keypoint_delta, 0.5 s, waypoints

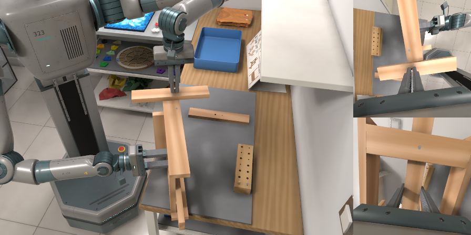R -8 869 666, 99 0 11, 0 100 0, 50. L -14 694 842, 1 100 0, -100 1 -9, 6. Base. Camera 1818, -1 71 71, 100 1 0

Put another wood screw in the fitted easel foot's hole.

R500499500500509500500489500 L501500500451500495548499503 B500500500
